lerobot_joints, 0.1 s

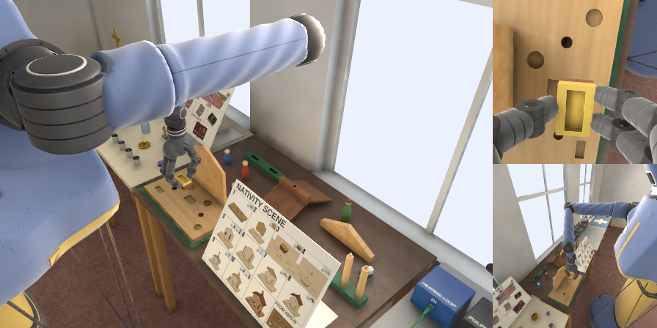R joints 88 13 -118 116 -66 -13 22, 531 42 169, -1 -1 -100, -98 20 0, 31, tips 0 -27 176, 15 27 178, -15 26 178. Torso joints 919. Base. Camera -199 -813 1048, 63 50 -60, 61 -79 -1
{"j1.pos": 88.2, "j2.pos": 12.7, "j3.pos": -117.6, "j4.pos": 115.9, "j5.pos": -66.0, "j6.pos": -13.2, "j7.pos": 22.4, "grip.pos": 20, "thumb_x.pos": 0.0, "thumb_y.pos": -27.0, "thumb_z.pos": 176.3, "index_x.pos": 15.2, "index_y.pos": 26.5, "index_z.pos": 178.0, "middle_x.pos": -15.2, "middle_y.pos": 26.0, "middle_z.pos": 178.0, "t1.pos": 919.0, "forward.pos": 0.0, "left.pos": 0.0, "turn_left.pos": 0.0}

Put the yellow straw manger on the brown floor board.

{"j1.pos": 85.7, "j2.pos": 11.4, "j3.pos": -119.2, "j4.pos": 110.0, "j5.pos": -63.4, "j6.pos": -14.3, "j7.pos": 18.7, "grip.pos": 11, "thumb_x.pos": 0.0, "thumb_y.pos": -14.1, "thumb_z.pos": 172.0, "index_x.pos": 15.2, "index_y.pos": 16.2, "index_z.pos": 175.1, "middle_x.pos": -15.2, "middle_y.pos": 15.6, "middle_z.pos": 175.1, "t1.pos": 918.6, "forward.pos": 0.0, "left.pos": 0.0, "turn_left.pos": 0.0}
